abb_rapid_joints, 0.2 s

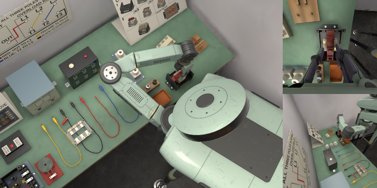R joints -2 105 77 134 70 88 -24, 347 -306 97, 0 0 -100, -94 33 0, 35. Torso joints 619. Base. Camera 180 390 1623, 17 -30 -94, -84 -54 2
MoveAbsJ [-2.1,105.4,76.8,134.2,69.9,88.2,-24.2], vmax, fine, tool0;
g_MoveTo 35.3;
Set_torso [618.5];
Set_base [0.0,0.0,0.0];

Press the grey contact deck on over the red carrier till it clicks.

MoveAbsJ [-9.6,105.1,71.6,135.1,66.4,91.5,-18.9], vmax, fine, tool0;
g_MoveTo 75.2;
